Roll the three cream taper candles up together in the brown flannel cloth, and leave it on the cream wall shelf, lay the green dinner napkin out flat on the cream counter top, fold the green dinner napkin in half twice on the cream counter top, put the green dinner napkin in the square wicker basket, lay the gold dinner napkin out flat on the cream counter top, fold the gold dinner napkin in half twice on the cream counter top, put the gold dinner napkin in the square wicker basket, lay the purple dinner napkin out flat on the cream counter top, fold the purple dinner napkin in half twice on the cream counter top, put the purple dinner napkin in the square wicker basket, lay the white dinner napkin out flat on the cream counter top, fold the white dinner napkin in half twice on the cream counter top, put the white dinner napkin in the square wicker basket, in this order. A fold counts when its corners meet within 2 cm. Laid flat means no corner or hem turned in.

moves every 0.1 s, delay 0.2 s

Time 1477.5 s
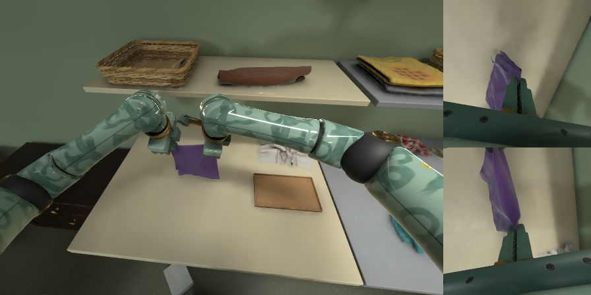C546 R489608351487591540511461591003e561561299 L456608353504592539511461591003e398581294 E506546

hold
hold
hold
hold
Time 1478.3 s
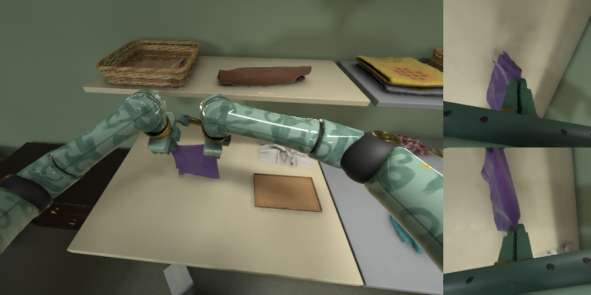C546 R489608351487591540511461591003e561561299 L456608353504592539511461591003e397581294 E506546

hold
hold
hold
hold
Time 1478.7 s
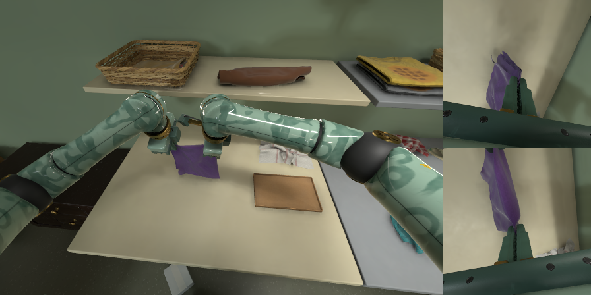C546 R489608351487591540511461591003e561561299 L456608353504592539511461591003e398581294 E506546

R501507505501499500500 L501507504501500499500
R501515509502499500500 L501515509502500499500
R501520511502500500500 L501520512503500500500
R501519510502500500500 L501519510
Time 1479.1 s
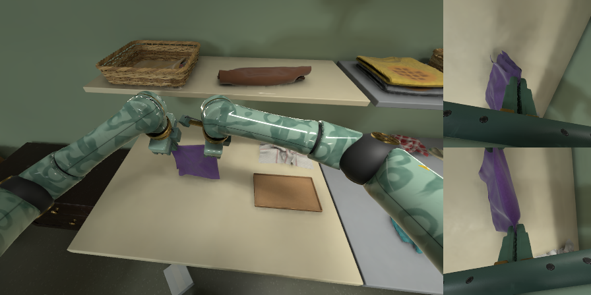C546 R489610353487590541510460591003e561562299 L456611354505592539511460591003e398582294 E506546

R500514502502500500500 L500513503502500500500
R500506494 L500506495
R500502488 L499503488
R499502485 L498501484e494505492
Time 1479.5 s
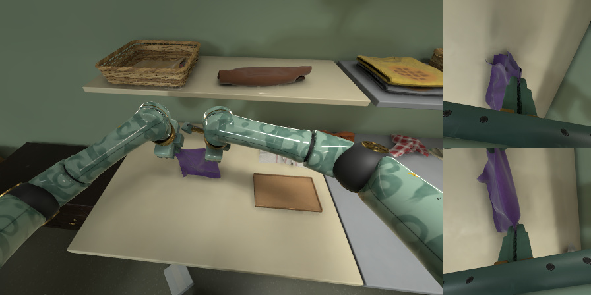C546 R489617355487589543510458590003e560566298 L457618357504591542511458590003e399586292 E506546

R498502484 L498502484
R498502484 L498503484
R499503485 L498503485
R500504487 L498503487
